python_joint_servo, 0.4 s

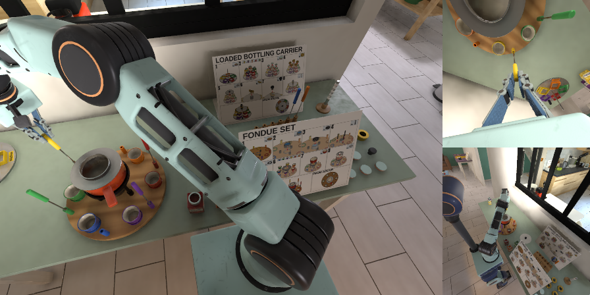R joints -39 54 26 55 -24 62 14, 485 552 258, 16 18 -97, -74 68 1, 12. Torso joints 405. Base. Camera -11 118 750, 55 -13 -83, -23 -97 0
arm.servo_j([-0.677, 0.937, 0.455, 0.962, -0.426, 1.074, 0.253])
arm.gripper.move(0.012)
torso.move(0.405)
base.move(0.000, 0.000, 0.000)

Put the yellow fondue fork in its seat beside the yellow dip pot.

arm.servo_j([-0.676, 0.940, 0.452, 0.974, -0.428, 1.058, 0.256])
arm.gripper.move(0.000)
